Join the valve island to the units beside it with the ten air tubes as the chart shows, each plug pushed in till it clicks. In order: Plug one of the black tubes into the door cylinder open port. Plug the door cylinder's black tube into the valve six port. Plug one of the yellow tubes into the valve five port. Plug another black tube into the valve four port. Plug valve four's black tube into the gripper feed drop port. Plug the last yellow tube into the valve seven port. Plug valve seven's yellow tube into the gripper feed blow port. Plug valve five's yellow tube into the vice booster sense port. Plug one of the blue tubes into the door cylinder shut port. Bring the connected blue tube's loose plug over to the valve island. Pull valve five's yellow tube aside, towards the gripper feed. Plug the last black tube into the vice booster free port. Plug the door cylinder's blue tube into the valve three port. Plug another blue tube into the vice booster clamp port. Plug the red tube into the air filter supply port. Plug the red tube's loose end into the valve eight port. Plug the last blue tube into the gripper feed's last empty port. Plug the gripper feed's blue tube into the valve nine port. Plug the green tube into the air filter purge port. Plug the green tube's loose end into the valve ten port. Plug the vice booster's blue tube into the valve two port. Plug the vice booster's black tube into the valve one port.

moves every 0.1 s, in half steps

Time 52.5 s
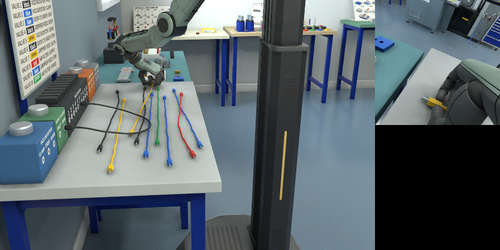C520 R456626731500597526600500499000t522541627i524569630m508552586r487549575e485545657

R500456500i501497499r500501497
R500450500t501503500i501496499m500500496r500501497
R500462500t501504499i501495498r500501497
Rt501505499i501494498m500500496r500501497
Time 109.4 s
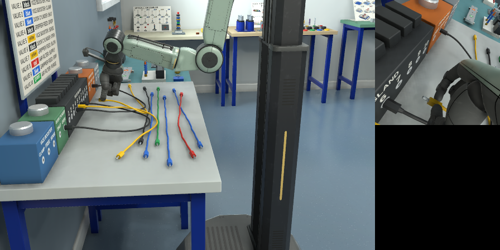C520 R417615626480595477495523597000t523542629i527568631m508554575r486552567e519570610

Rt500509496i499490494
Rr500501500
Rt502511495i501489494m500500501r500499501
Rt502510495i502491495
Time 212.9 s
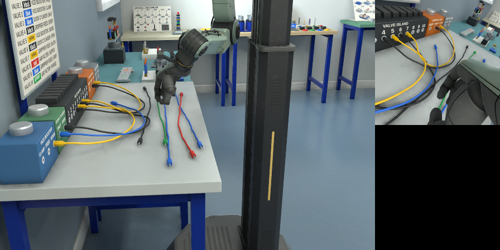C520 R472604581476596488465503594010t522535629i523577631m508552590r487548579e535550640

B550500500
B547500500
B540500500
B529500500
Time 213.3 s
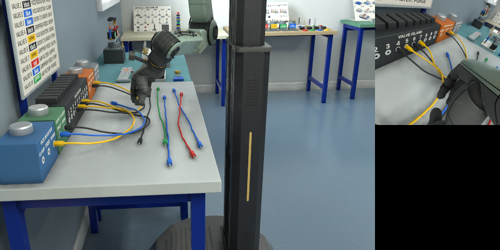C520 R454604580476596488465503594010t522535629i523577631m508552590r487548579e515550639

B516500500
hold
hold
hold
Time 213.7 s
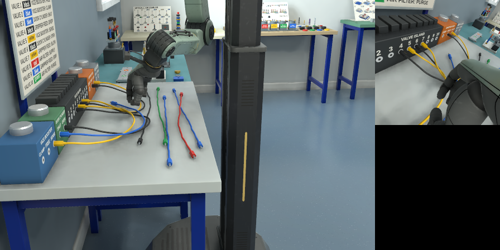C520 R451604580476596488465503594010t522535629i523577631m508552590r487548579e511550639

hold
hold
R507502476498494500500
R517502455496486502500
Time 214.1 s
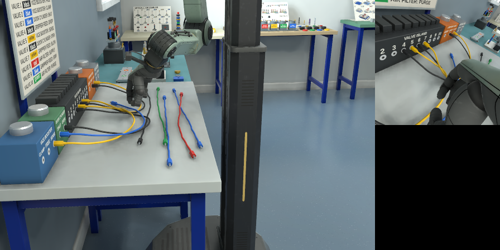C520 R451604576476596486462504592010t522535629i523577631m508552590r487548579e510551639

R517502457500476502500
R511502470504468498500
R507500478504464498500
R507500480500462500500
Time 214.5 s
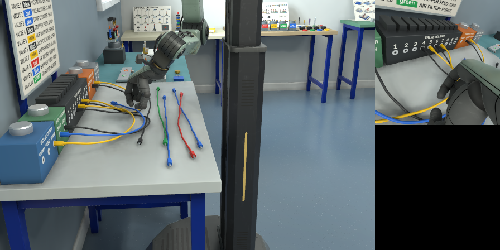C520 R454604570479596484444502583010t522535629i523577631m508552590r487548579e506551640

R507500482500462500500
R507500480500462500500
R507502480500462500500
R507504480500462500500
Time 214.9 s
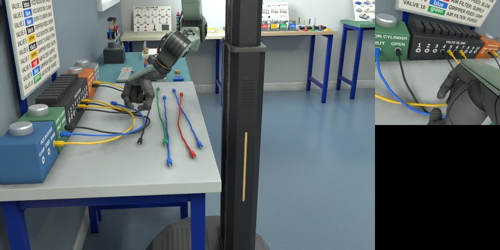C520 R456605565486597479420501560010t522535629i523577631m508552590r487548579e505549646

R507506480500462500500
R505506480498462502500
R505508482498462502500
R505510484500462500500
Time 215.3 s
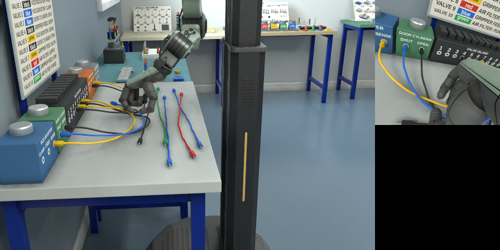C520 R457607561492597476406501534010t522535629i523577631m508552590r487548579e506546652

R505514484500464500500
R505514484498464502500
R502516486498466502500
R502520490498470500500
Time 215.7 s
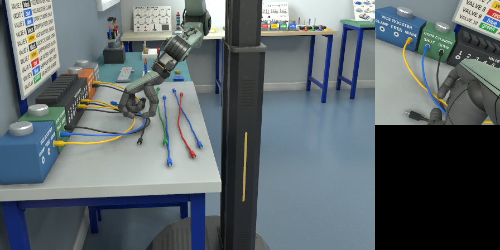C520 R458610557498597474400500508010t522535629i523577631m508552590r487548579e510544656

R504532488498482500500
R504542486
R502528490500500500500
R500508496
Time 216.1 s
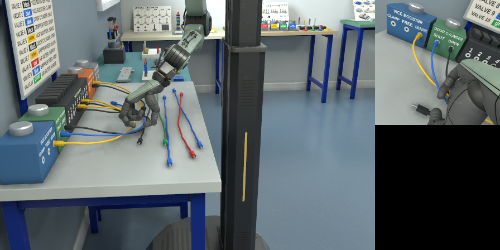C520 R459616555499597474400500503010t522535629i523577631m508552590r487548579e510544655

hold
hold
R500518490
R501536480
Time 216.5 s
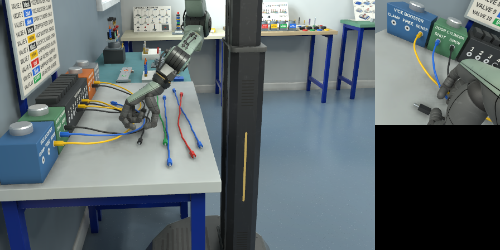C520 R459619554499597474400500503010t522535629i523577631m508552590r487548579e510545654

R501542480500498500500
R500538486
R502530494
R502518500
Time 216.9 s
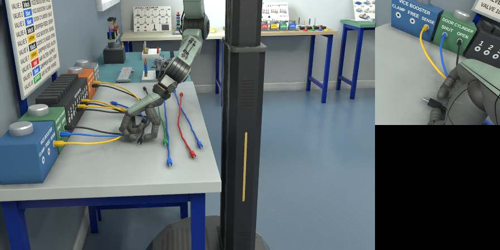C520 R459626551499597474400500502010t522535629i523577631m508552590r487548579e508547650

R500510500
hold
R500500500
Rt500501500i500498500
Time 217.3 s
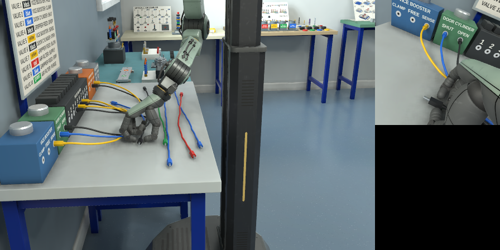C520 R460627551499597474400500502010t522535629i523577631m508552590r487548579e508547650

Rt500504500i501495500
hold
Ri501495500
Rt500502500i500495500
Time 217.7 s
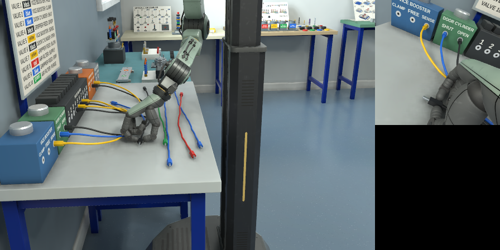C520 R460627551499597474400500502004t522539629i525571631m508552590r487548579e508547650

Ri500495500
Rt500502500i500498500
Rt500501499i500498499m500500499
Rt500504498i501495498m500500497r500501498
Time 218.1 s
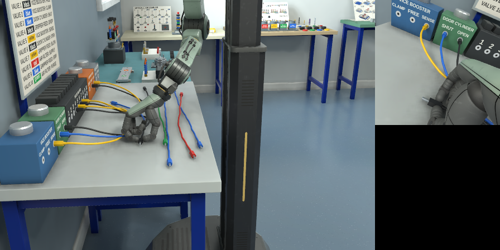C520 R460627551499597474400500502002t522540629i524569631m508552589r487548579e508547650

Rm500499496r500500496
R500498500m500500496
R500484500m500500496r500500497
R500468500t501505498i501495498m500500496r500500497
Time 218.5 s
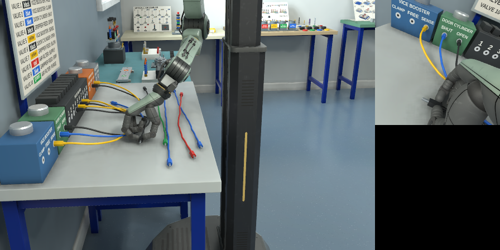C520 R460625551499597474400500502001t522540629i525568631m508552584r487549575e508547650

R500454500m500500496r500500497
R500450500t501506498i501494497m500500496r500501497
R500468498m500500496r500501497
hold
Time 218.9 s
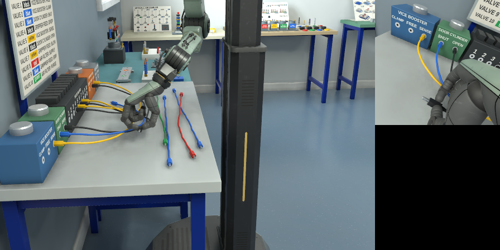C520 R460617551499596474400500503000t523541629i525567631m508552580r486549572e508546652

Rm500501497r500501497
Rt500504498i501496498
Rt500503499i501497499m500501500r500501499
R502498498500502500500t500504498i501496498m500500502r500500501
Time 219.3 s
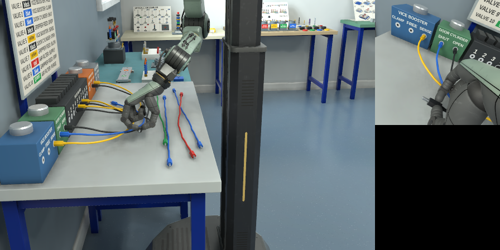C520 R460617551499597474400500502001t522541629i525567631m508553577r486550569e508546652

R515496478500508500500t501507497i501493496
R531492457500516498500t501510496i501490495
R542488441502526498500t501512495i502489494m500500499r500501499
R546488433504534498500t501512494i502488493
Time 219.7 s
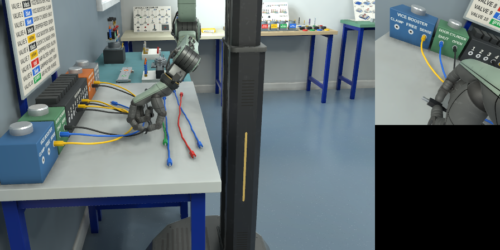C520 R466615542496597474402500518000t522541629i525567631m508553578r486551570e500550643

R548486430504538496500t502513494i503487493
R546486429504538496500t501513494i502486492
R534484427502538496500t501514493
R520482423502538494500i500486491m500500501r500499501
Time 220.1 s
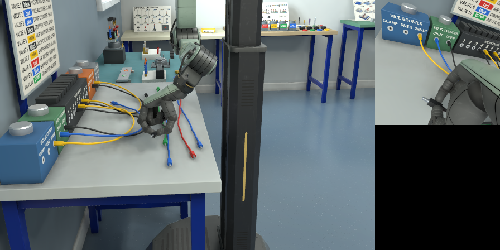C520 R475612526490597477411502546000t522541629i525567632m508553578r486551569e498555618

R505482420502538494500t502515492i503485490
R489482422502538496500t502516492
R464482429498538496500
R444484438492536496500t503517491i499484490m500500499
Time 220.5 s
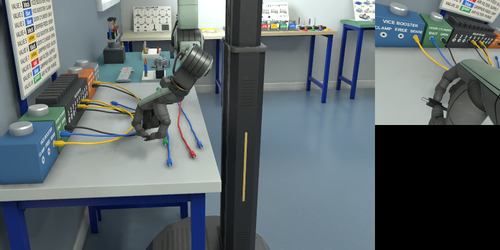C520 R470608510487597480428505569000t521542629i528567631m508553579r486550570e500554592

R427486458490536496500
R421490477492536496500t504518490i501483488r500501499
R416492491492536496500
R418496497492536498500t505519489i504481487
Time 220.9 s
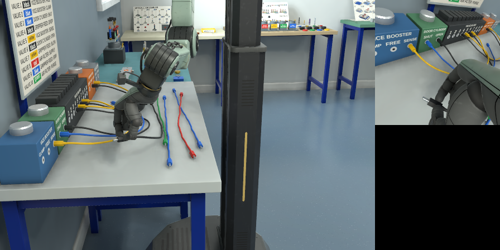C520 R452606505485596478450512586000t521542629i524567632m508553578r486551569e495551579

R420500501494538498500
R422504501498538496500t505520489m500501499r500500499
R428508502502536496500i504480486
R436512500506536494500
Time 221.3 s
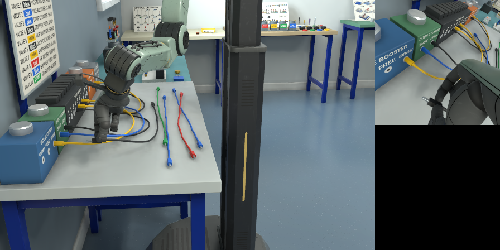C520 R435608506482597482477514596000t522542629i525567632m508554577r486551568e486547570

R448516498508532494500
R456520499510528494500
R464526499508518494500
R468528499506508496500
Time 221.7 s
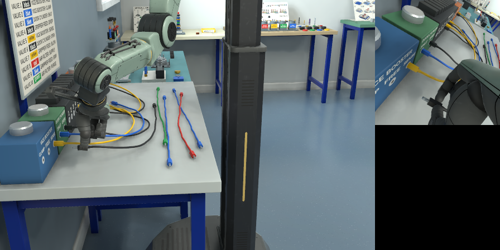C520 R426614506484598492495508600000t522542629i524567632m508554577r486551568e476539558

R482518501
R494504500
Rt504519490i504481487m500500499r500501499
Rt504515493i503485490m500500498r500501498
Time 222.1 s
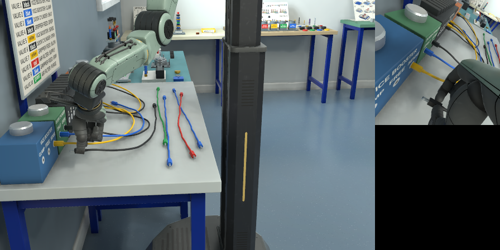C520 R424615506484598492495507600000t522542629i525567632m508554577r486551568e474537555

Rt503510495i502489493m500501497
R494500500m500500499
R472502501500502502500
R452500500r500500501
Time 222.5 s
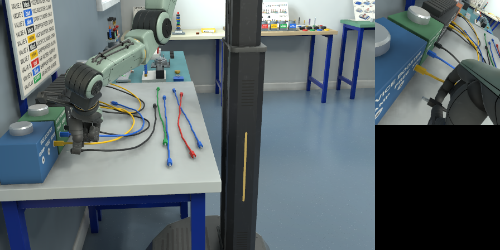C520 R420615506483598492496507600000t522541629i524567632m508554575r486552566e473536555

R448500498500502502500t503511495
R454500499500502504500t503513494i503487492
R474500499t503515492i503485490m500500501
Rt503517491i503483488
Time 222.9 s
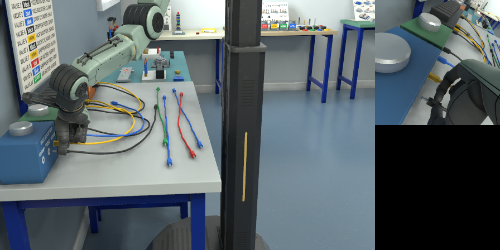C520 R412615506482598493496507600000t523541629i527567632m508554575r486552567e467531551

R500498500i501484489
Rt502512494i500488492m500500499r500500499
Rt502510496i500489494
hold
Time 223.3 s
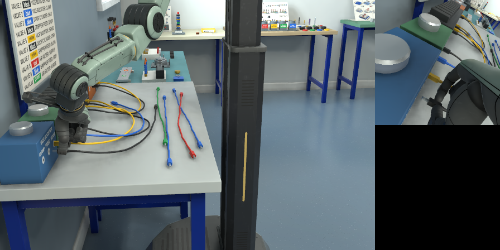C520 R412615506482598493496507600000t522541629i525567632m508554575r486552566e467531551

R498500500r500500501
R494500500
R490502500
R488502500
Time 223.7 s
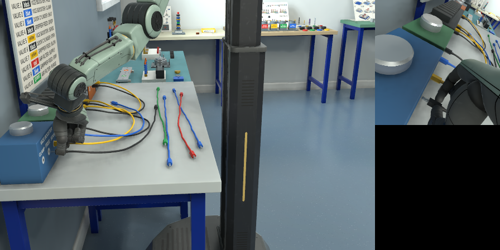C520 R411615505482598493496507600000t522541629i524567632m508554575r486552567e466530550

R488502500
R488500500
R486498500t503511495i502489493m500500501
Rt504513493i503487491
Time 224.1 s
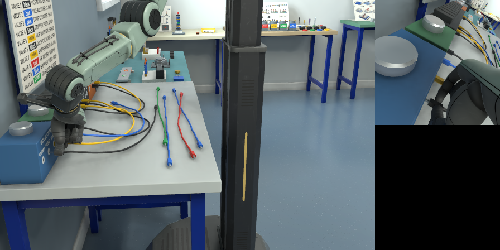C520 R409616506482598493496507600000t522541629i524567632m508554575r486552567e465529549

Rt504515492i503485490
Rt504517491i504483488
Rt504519490i503481487
Rt505521489i503479485
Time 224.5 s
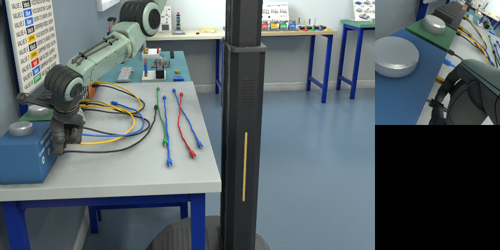C520 R409616505482598493496507600000t521541629i525567632m508554576r486552567e465529549

Ri504480486
R496500500
R506500500
R518500501
R518500501t505519490i504481487
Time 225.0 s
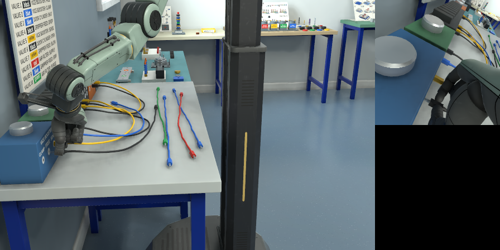C520 R410616505481598493496507600000t522542629i525567632m508554576r486552567e466530550

Rt504515492i503485490m500500499r500500499
Rt504511495i502489493
Rt503510495i502490493
R498500500i502490494
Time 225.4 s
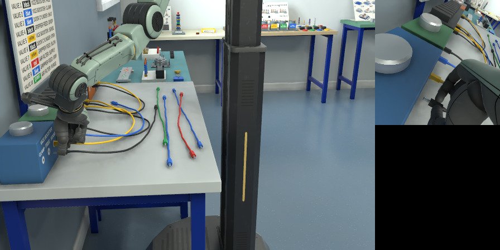C520 R412616505482598493496507600000t522541629i524567631m508554575r486552567e467531550

R492496500
R488494500
R488496500
R488498500
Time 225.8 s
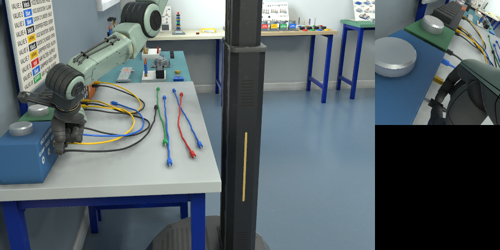C520 R410615505482598493496507600000t522541629i524567631m508554575r486552566e466530550

R486498500
R486498498t503511495i502489493m500500501r500500501
R486500498t504513494i503487492
Rt504515493i503485491
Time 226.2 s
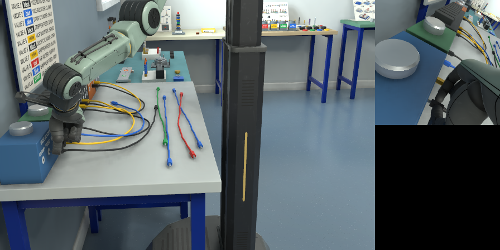C520 R409615505482598493496506600000t522541629i525567631m508554575r486552567e464528548

Rt504517491i504483489
Rt503519490i502481487
Rt504521489i503480486
hold
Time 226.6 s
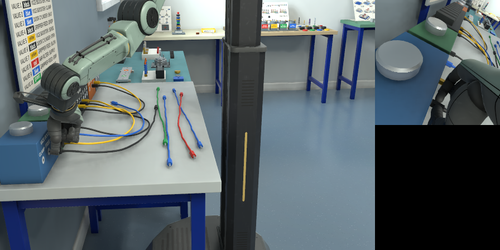C520 R407615505481598493496507600000t522541629i524567632m508554576r486552567e464528548

Rt504521488
R492500502t504519490i504482488
R488500500t503515492i503485491
R488500500t501505498i501495497
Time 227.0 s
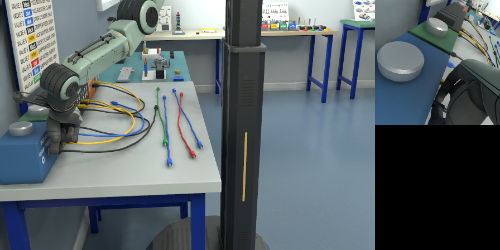C520 R407615505482598493496507600000t522541629i525567632m508554576r486552567e463527548

Rt500499500i499500500
Ri499501500
Rt501498500
Ri500501500
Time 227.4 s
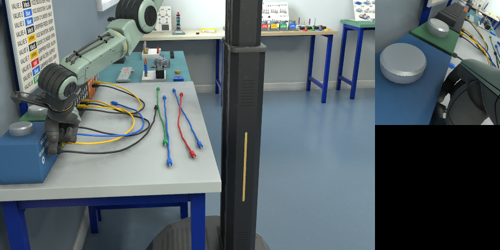C520 R405615505481598493496507600002t522540629i524568632m508554576r486552567e463526547

Rt500496500i499503500
Rt500494500i499509499m500499504r500498503
Rt500496500m500498508r500497507
Rt500499500i500505499m500498509r500497508
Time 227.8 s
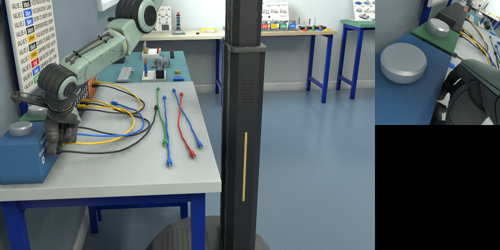C520 R406615505482598493496507600010t522535629i524576631m508553579r486550570e462526547

R504500500t500502500i500500499m500499508r500498508
R526502501500498502500i500499500m500500506r500499505
R546506501500498504500r500500504
R534504503500498504500
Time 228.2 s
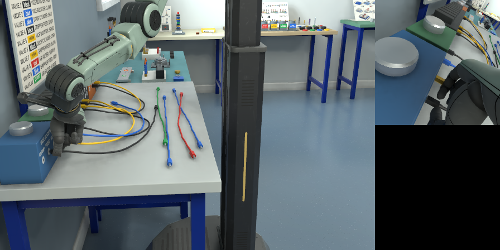C520 R409615505481598492496507600008t522537629i524576630m508552588r487548578e467531550

R512500500m500501501
hold
R498502500i500498500
Rt500504500i501495500
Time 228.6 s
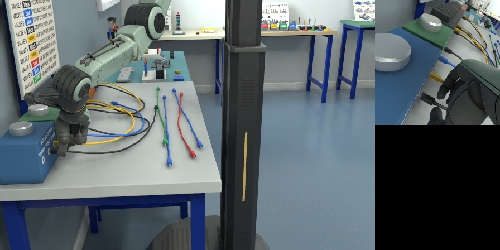C520 R412616505480598492495507600008t522537629i524576631m508553589r486549580e468532551

Ri501495500
Ri501495500
Rt500503500i500495500
Ri500495500
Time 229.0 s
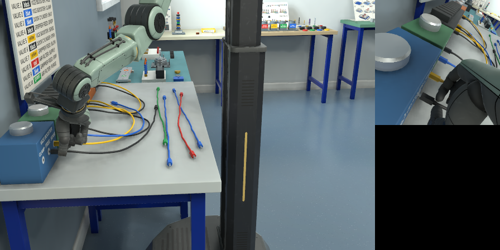C520 R412616505480598492495507600002t522541629i525570631m508553589r486549580e468532551

Rt500503500i500495500
Rt500504500i501495500
Rt500505499i500500499
Rt500505499i500501499
